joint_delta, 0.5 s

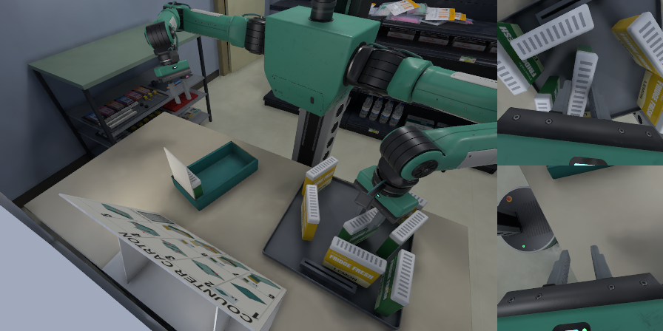R joints 103 74 -93 125 -71 78 -35, 454 -281 160, 4 34 -94, 100 -7 1, 34. L joints 121 80 -116 118 -83 91 16, 462 431 126, 0 -1 -100, -36 -93 1, 28. Torso joints 578. Base. Camera 875 440 617, -51 -48 -71, -68 73 -1

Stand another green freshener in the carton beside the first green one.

R499500500499500500499500 L578420557451604592465472 B500500500
